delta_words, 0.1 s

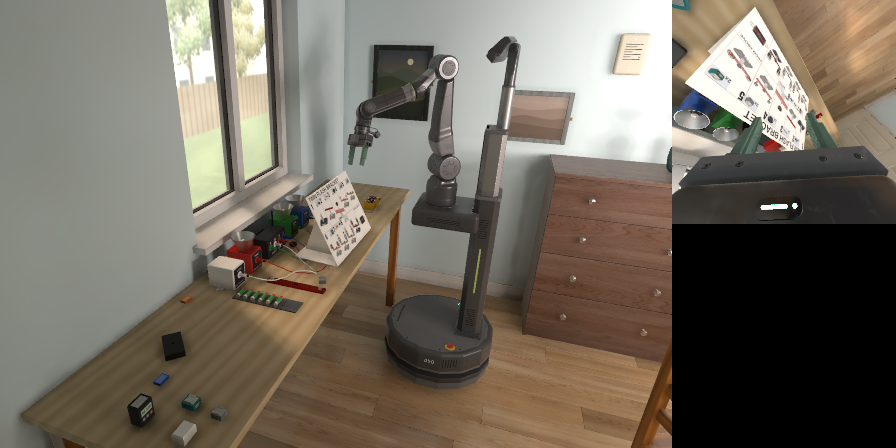R 91 523 1884, -17 91 -38, 65 -19 -74, 63. Base. Camera 870, 0 40 92, 100 -1 0

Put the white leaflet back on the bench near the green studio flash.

R right 48 up 6 away 16 tipaway 4 cw 7 tipleft 4 open 4 B500500500
